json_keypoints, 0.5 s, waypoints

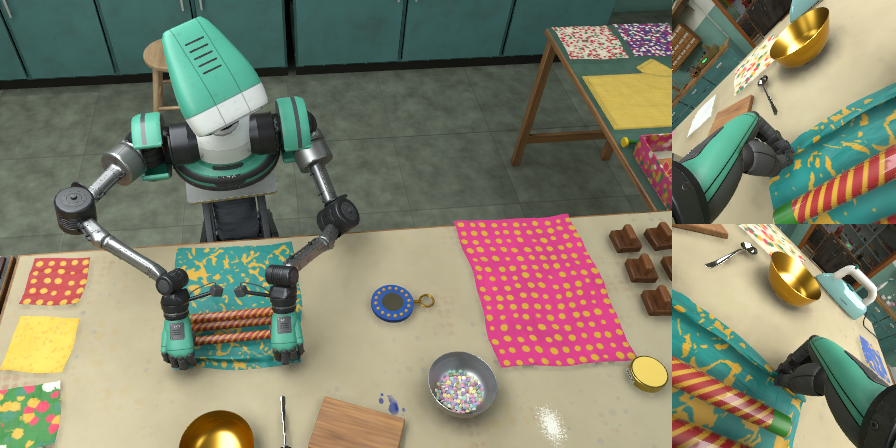R 650 -155 876, -2 1 -100, 100 -9 -2, 0, tips 15 42 126, 21 53 126, 3 49 126, -13 47 122, -28 49 110. L 683 69 875, 2 0 -100, -99 11 -2, 0, tips 15 -40 125, 21 -50 126, 5 -49 126, -13 -47 122, -28 -48 109. Base. Camera 1478 26 2270, -65 14 -75, 20 98 1
{"right": {"points": [652.6, -156.2, 995.6, 640.1, -154.2, 875.8, 660.0, -156.0, 875.4], "thumb": [15.5, 42.1, 125.7], "index": [21.3, 53.2, 126.5], "middle": [3.4, 49.3, 126.1], "ring": [-12.5, 47.4, 122.0], "little": [-28.0, 49.1, 109.5]}, "left": {"points": [680.2, 68.9, 995.3, 672.8, 69.6, 875.1, 692.6, 67.4, 875.5], "thumb": [14.5, -39.6, 124.7], "index": [21.1, -50.2, 125.6], "middle": [4.9, -49.4, 125.7], "ring": [-12.7, -47.1, 121.8], "little": [-28.1, -48.5, 109.4]}, "base": [0.0, 0.0, 0.000]}

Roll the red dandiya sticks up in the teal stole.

{"right": {"points": [646.9, -157.4, 1005.3, 637.1, -155.7, 885.3, 657.0, -157.5, 885.3], "thumb": [18.5, 78.5, 108.2], "index": [19.0, 30.4, 116.3], "middle": [5.2, 38.4, 120.9], "little": [-27.9, 49.0, 109.5]}, "left": {"points": [676.3, 69.6, 1005.5, 666.7, 71.1, 885.5, 686.6, 68.9, 885.5], "thumb": [18.5, -71.7, 109.0], "index": [19.0, -30.8, 116.5], "middle": [4.9, -40.2, 120.8], "ring": [-12.7, -47.3, 121.8], "little": [-28.0, -49.2, 109.4]}, "base": [0.0, 0.2, 0.000]}
